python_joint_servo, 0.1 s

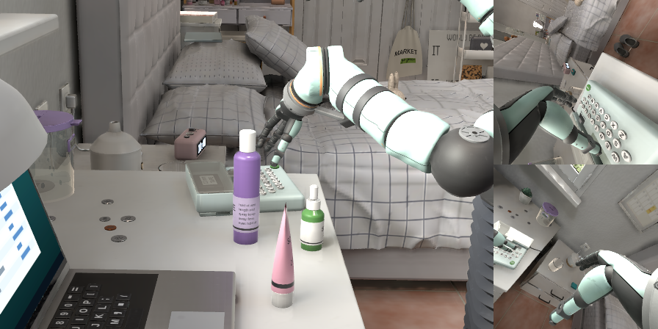R joints 156 48 -86 91 -117 108 -139, 542 2 1066, 0 0 -100, 100 0 0, 81, tips 13 -10 103, 18 89 104, 3 90 105. L joints 64 73 -25 111 99 -72 -11, 620 230 810, 42 13 -90, -33 94 -2, 79, tips 14 6 104, 18 -85 106, 3 -86 105. Torso joints 64. Camera 424 1432 1166, 19 -94 -30, -98 -20 2
right.servo_j([2.719, 0.845, -1.500, 1.587, -2.038, 1.884, -2.430])
right.gripper.move(0.081)
right.move_thumb(0.013, -0.010, 0.103)
right.move_index(0.018, 0.089, 0.104)
right.move_middle(0.003, 0.090, 0.105)
left.servo_j([1.117, 1.272, -0.437, 1.939, 1.728, -1.264, -0.195])
left.gripper.move(0.079)
left.move_thumb(0.014, 0.006, 0.104)
left.move_index(0.018, -0.085, 0.106)
left.move_middle(0.003, -0.086, 0.105)
torso.move(0.064)

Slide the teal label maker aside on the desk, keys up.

right.servo_j([2.716, 0.844, -1.500, 1.586, -2.038, 1.882, -2.430])
left.servo_j([0.974, 1.359, -0.376, 2.172, 1.612, -1.174, -0.104])
left.gripper.move(0.081)
left.move_thumb(0.013, 0.007, 0.104)
left.move_index(0.018, -0.086, 0.105)
